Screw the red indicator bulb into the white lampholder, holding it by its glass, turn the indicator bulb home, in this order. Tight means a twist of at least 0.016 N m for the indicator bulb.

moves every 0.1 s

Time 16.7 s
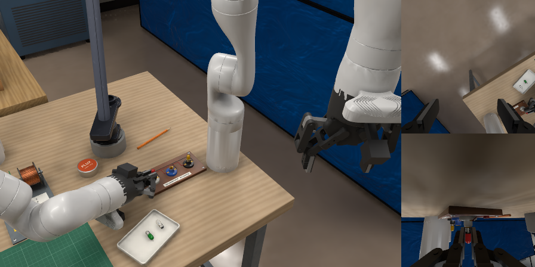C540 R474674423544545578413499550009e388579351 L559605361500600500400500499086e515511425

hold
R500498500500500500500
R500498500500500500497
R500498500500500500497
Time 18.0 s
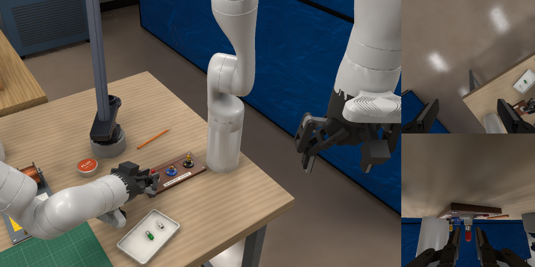C540 R474673423539549578411499545023e392575354 L559605361500600500400500499086e515511425

R501499501487487506500
R502498500487487505500
R502499501487487504500
R502499501487488504500
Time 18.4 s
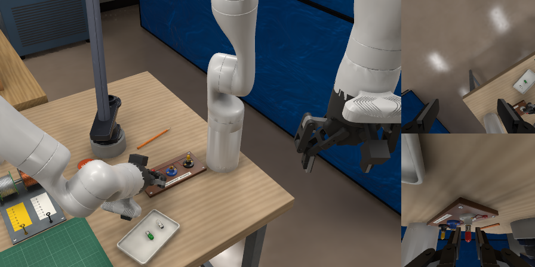C540 R475673423520566573404500527023e405563367 L559605361500600500400500499086e515511425

R502499501487488503500
R501499501487487502500
R501499502486487502500
R502499501486487501500
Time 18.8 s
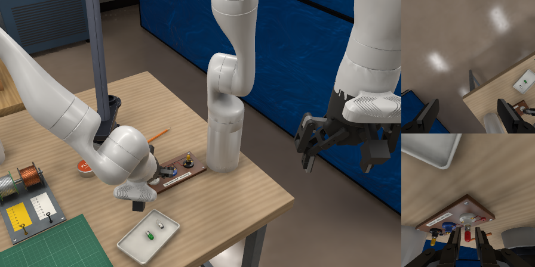C540 R475672424505580560400500509023e414555379 L559605361500600500400500499086e515511425

R501499502487487500500
R500500501486488500500
R501498502486488499500
R500499502487487499500
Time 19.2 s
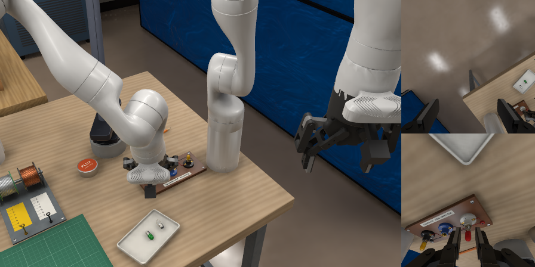C540 R476672424495590543401500489023e420548392 L559605361500600500400500499086e515511425

R500500501487487498500e509485533
R500499502486488497500e506483534
R500498502486488496500e503484531
R500499502487488496500e502486529
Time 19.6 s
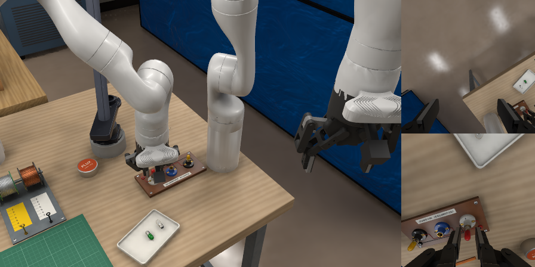C540 R476672425493597523404500471023e423541405 L559605361500600500400500499086e515511425

R500499502488487496500
R499500502488487495500
R499500501488488494500
R500499502490491495500
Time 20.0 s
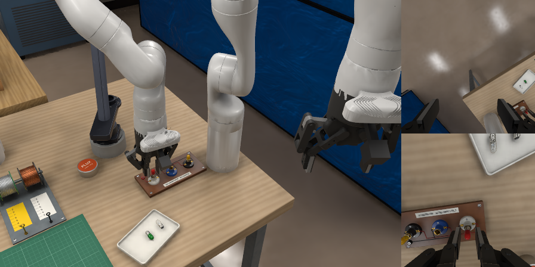C540 R475672426498600505412500453023e422536417 L559605361500600500400500499086e515511425

hold
R500499500499499499500
R499500499
hold
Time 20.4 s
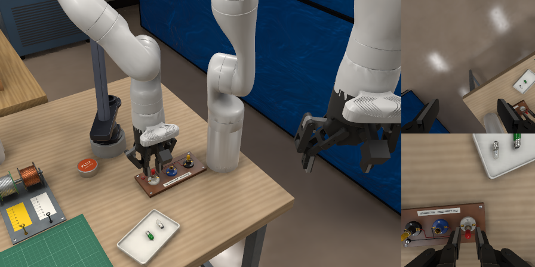C540 R476671426500600500414500450023e421534420 L559605361500600500400500499086e515511425

hold
hold
R500500501500500501484
hold
hold
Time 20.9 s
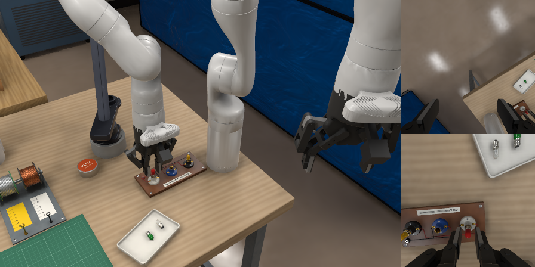C540 R475671426499600500414500450015e422534420 L559605361500600500400500499086e515511425

hold
hold
hold
R500501500500502500497
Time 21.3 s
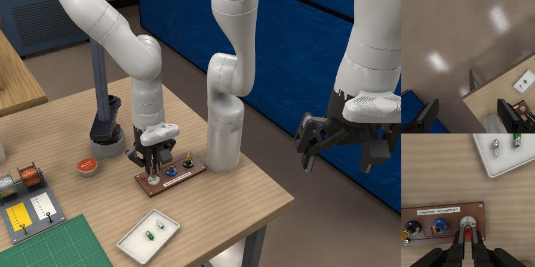C540 R475671426499600500413500450009e422534420 L559605361500600500400500499086e515511425

R500501500500514500500e501497512
R500501500500526500500
R500501500499531500500
R500501499499533500500
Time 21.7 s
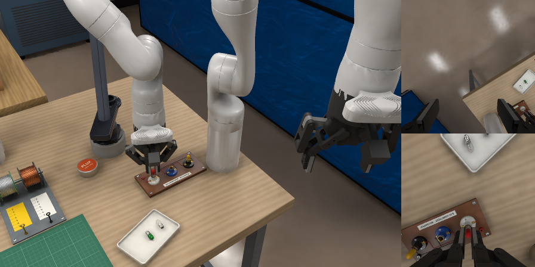C540 R475671426499600500401499486009e423533425 L559605361500600500400500499086e515511425

R500501499500534500500
R500501499500533500500
R499501499499533500500
R499501500499533500500e502498519
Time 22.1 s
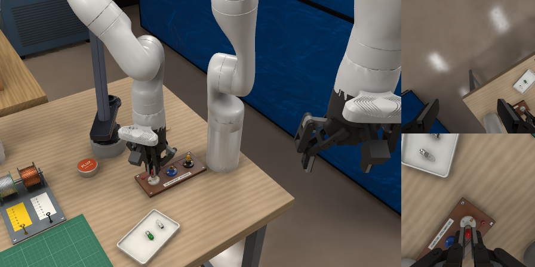C540 R476671426499600500407499537009e423533430 L559605361500600500400500499086e515511425

R499501499499533500500
R499501499499533500500
R499501500499533500500
R499501500499533500500
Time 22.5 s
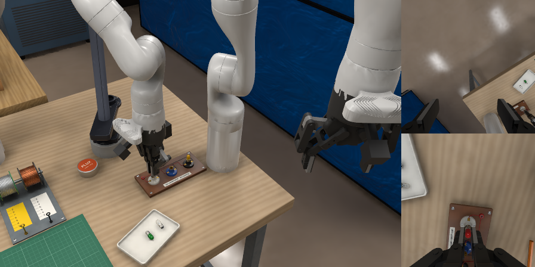C540 R476671426500600500437500578009e424533437 L559605361500600500400500499086e515511425

R499501500500533500500
R499501500500532500500
R499501500499532501500e504502517
R499501500499531501500e504503518
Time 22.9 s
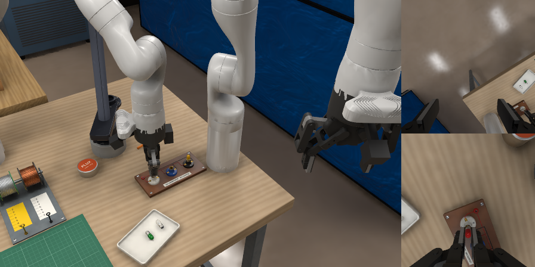C540 R476671426500600500482500598009e425533443 L559605361500600500400500499086e515511425

R499501500500531500500e503503516
R499501500500532500500
R499501500499532501500
R499501500499531501500
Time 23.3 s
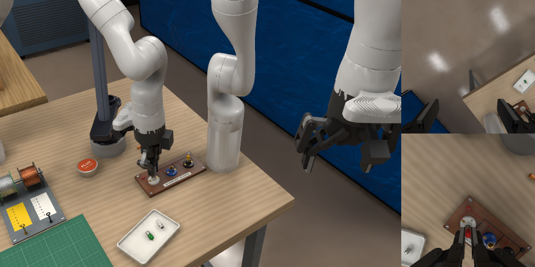C540 R476671426500600500531500595009e427534449 L559605361500600500400500499086e515511425

R499501500499531500500
R499501500500531500500
R499501500500531501500
R499501500499531501500
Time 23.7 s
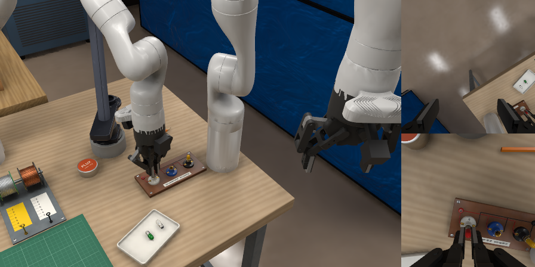C540 R476671426500600500572500569009e428536454 L559605361500600500400500499086e515511425

R499501500499531501500e504506518
R499501500500531501500e504507517
R499501500500530501500
R499501501499530501500
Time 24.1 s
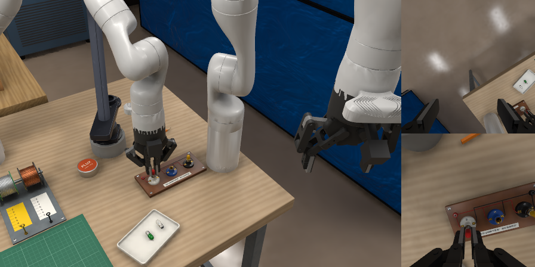C540 R476671426500600500596500528009e429538460 L559605361500600500400500499086e515511425

R499501501499530501500
R499501500500530500500
R500501500500529500500
R500501500500527501500
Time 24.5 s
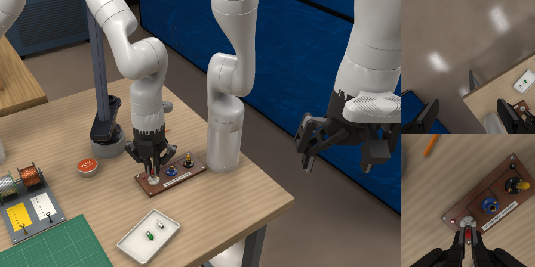C540 R475671426500600500599500483009e430540465 L559605361500600500400500499086e515511425

R500501501500524501500
R500501501499522500500
R500501501499521500500e500501502
R500501500500521501500e500499497
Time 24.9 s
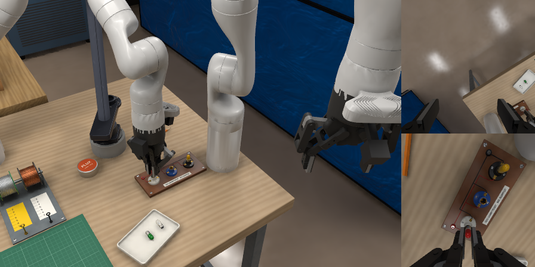C540 R475671426500600500587500450009e431542468 L559605361500600500400500499086e515511425

R500501500500521501500e502501500
R500501500500522500500e501500500
R500501500500522500500e500500499
R500501500500521500500e501501501
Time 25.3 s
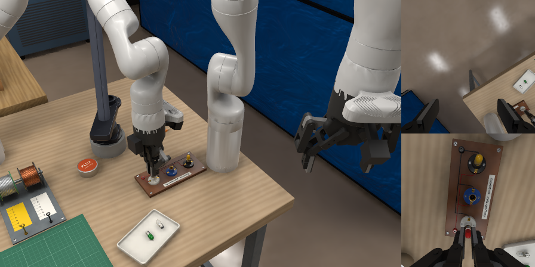C540 R475671426500600500565500424009e431542468 L559605361500600500400500499086e515511425

R500501500500521500500e501501500
R500501500500522500500e500500498
R500501500500522500500e501501501
R500501500500522500500e501501499
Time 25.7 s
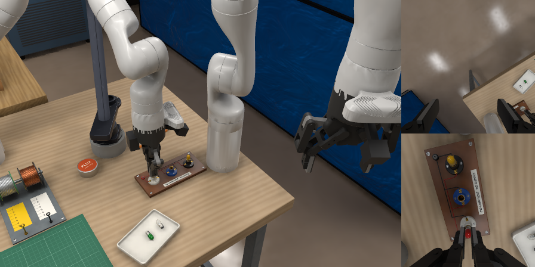C540 R475671426500600500536500407009e431542469 L559605361500600500400500499086e515511425

R500501500500521500500e500500498
R500501500500521500500e500499497
R500501500500522500500e500499496
R500501500500522500500
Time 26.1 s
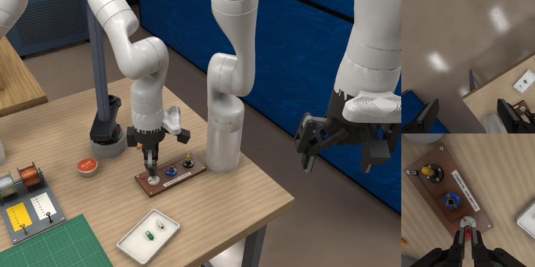C540 R475671426500600500502500400009e431542468 L559605361500600500400500499086e515511425

R500501500500521500500e501502501
R500500500500521500500e501501500
R500500500500522500500e501501499
R500500500500522500500e501500499
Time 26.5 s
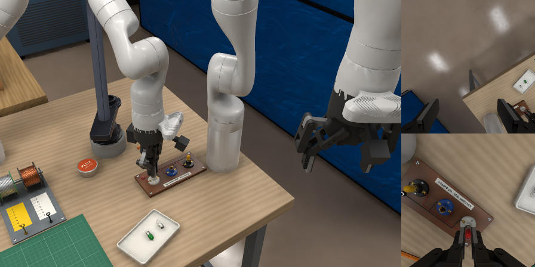C540 R475671426500600500469500405009e431542469 L559605361500600500400500499086e515511425

R500500500500522500500e501501499
R500500499500517500511e500500498
R500500499500508500500
hold
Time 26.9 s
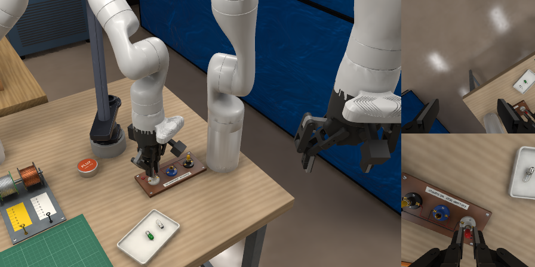C540 R475672426500600500450500413020e431542468 L559605361500600500400500499086e515511425

hold
R500500501500494500500e498496494
R500500501500482500500e497493487
R501500500500472500500
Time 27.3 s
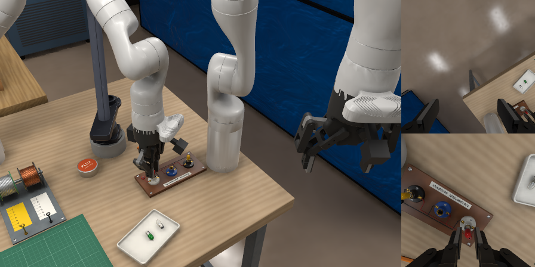C540 R475672426500600500467500406020e431541465 L559605361500600500400500499086e515511425

R501500500500469500500
R500499501501469500500
R501499500500469500500
R500500499500470500500
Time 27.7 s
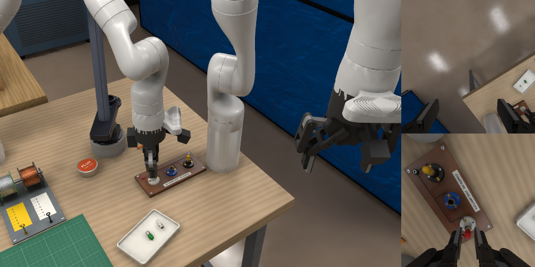C540 R475672426499600500515500401020e429538459 L559605361500600500400500499086e515510425

R500500501500470500500
R500499499500469500500
R500500501500468500500
R500500499500469500500
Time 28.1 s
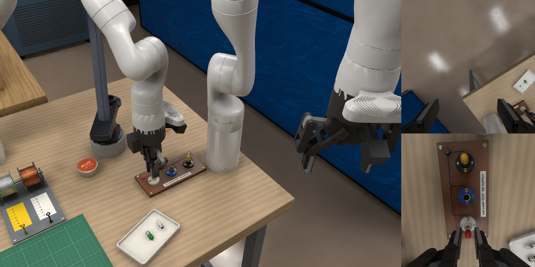C540 R475672426499600500559500419020e428536454 L559605361500600500400500499086e515510425

R500500500500469500500
R500500500500469500500
R500500500501469500500
R501499500501468499500
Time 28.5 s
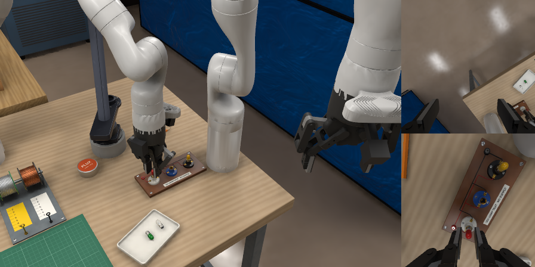C540 R475672426499600500590501456020e427534448 L559605361500600500400500499086e515510425

R500499500500468499500
R499500501500468500500
R500500500500468500500
R501500499500468500500
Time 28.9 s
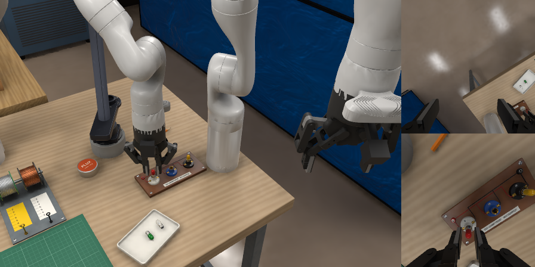C540 R475672426500600500600500505020e425533442 L559605361500600500400500499086e515510425

R500500500500467500500
R499500500500468500500
R500500500500468500500
R500500500500468500500
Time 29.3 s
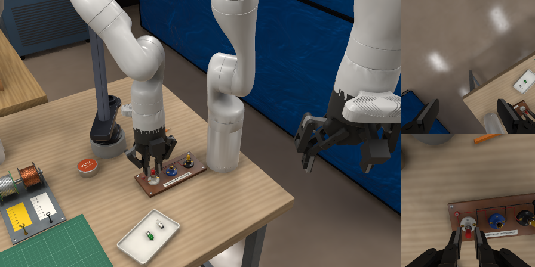C540 R475672426500600499585501553020e424533436 L559605361500600500400500499086e515510425

R500500500500468500500
R500500500501468500500
R500500500501468500500
R500501500500468500500
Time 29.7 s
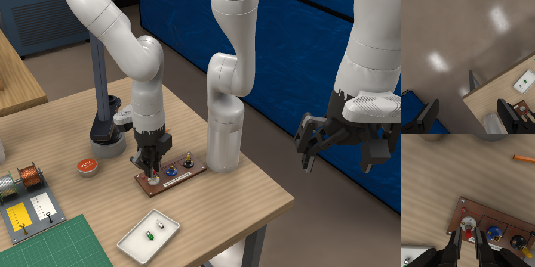C540 R475672426500600500549500587020e423533429 L559605361500600500400500499086e515510425

R500500501500467500500
R500500500500468500500
R500500499501468500500
R499500500501468500500
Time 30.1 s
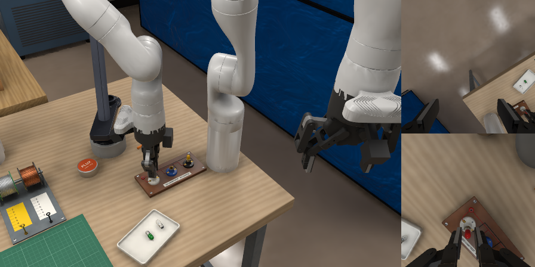C540 R475672426499600500501500600020e423534423 L559605361500600500400500499086e515510425

R500500499500468500500
R500500501500467500500
R500501500500468500500
R500500500500469500500
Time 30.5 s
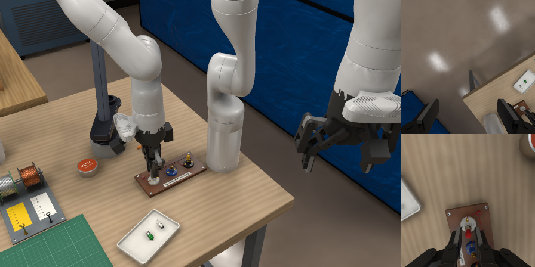C540 R475672426500600500453500588020e422535417 L559605361500600500400500499086e515510425

R500500500501469500500
R500500499501469500500e498503489
R500500500500469500500e499503490
R500500501500468500500e499505488
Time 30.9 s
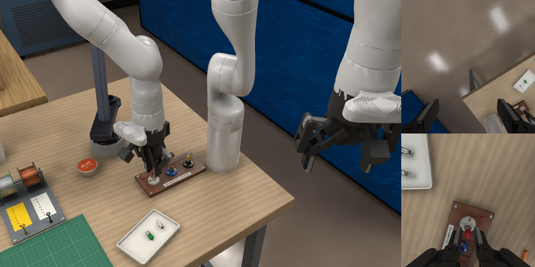C540 R475671426500600500417500556020e421537412 L559605361500600500400500499086e515510425

R500500499500468500500
R500501500500469500500
R500500501500469500500e499509481
R499500500500468501500e498515471
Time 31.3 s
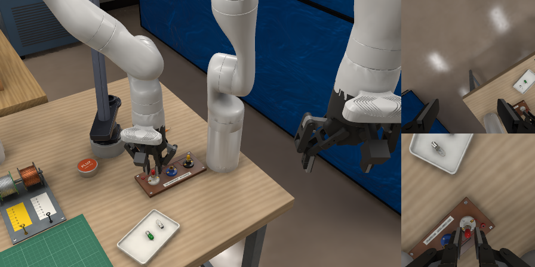C540 R475672426500600500400500509020e420539405 L559605361500600500400500499086e515510425

R500500499500465501500e498523461
R500500500501461500500e499531455
R501500500500468500500e499530463
R501501500500484500500
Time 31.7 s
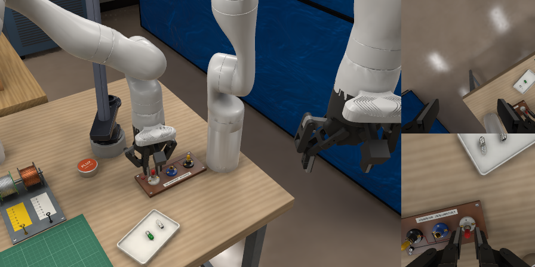C540 R475671426500600500408500461020e420551388 L559605361500600500400500499086e515510425

R501501501
hold
hold
R500500500500500500487
hold
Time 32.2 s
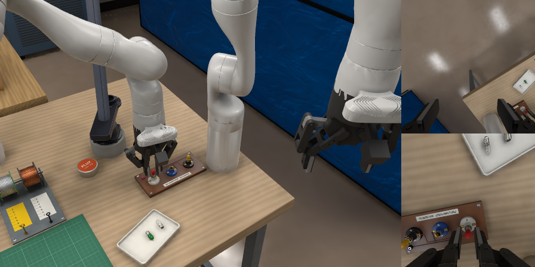C540 R476672426500600500409500460020e420552387 L559605361500600500400500499086e515511425

hold
hold
hold
hold
R499500500500508500497e500492509
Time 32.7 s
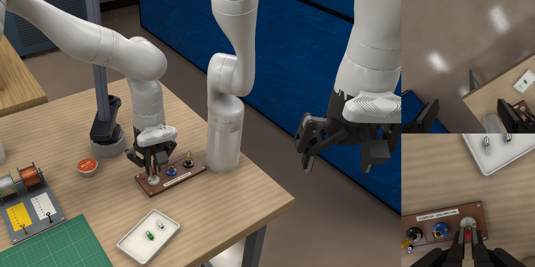C540 R476672426500600500409500460009e420552387 L559605361500600500400500499086e515511425

R499500501500525500500e500477527
R499500501500537500500e502469542
R499500500500538500500e503472544
R499500500499535500500e503478541
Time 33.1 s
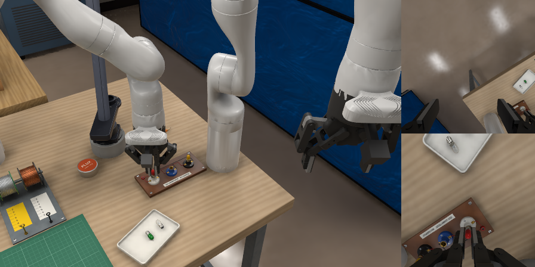C540 R475672426500600501400500505009e420541402 L559605361500600500400500499086e515511425

R500500500499533500500e504484536
R500500500499532500500e503490527
R500500500499532500500e502493519
R500500500500532500500e502495516
